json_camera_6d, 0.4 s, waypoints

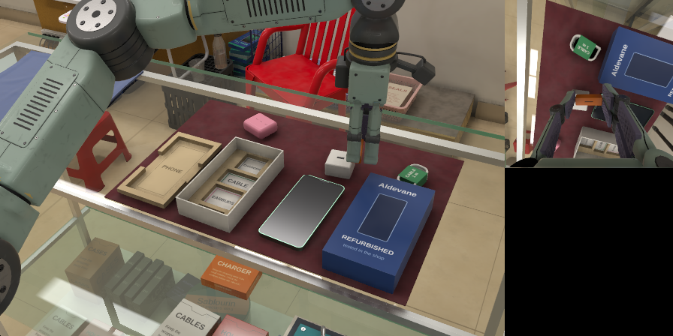R 170 -41 852, 5 77 64, -23 63 -74, 45. Camera 1498, -6 -78 -62
{"arm": {"position": [0.170, -0.041, 0.852], "rotation": [0.971, 0.109, -0.214, -0.234, 0.628, -0.742], "gripper": 0.045}}

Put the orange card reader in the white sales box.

{"arm": {"position": [0.090, -0.024, 0.840], "rotation": [0.981, -0.146, 0.131, 0.194, 0.612, -0.767], "gripper": 0.037}}
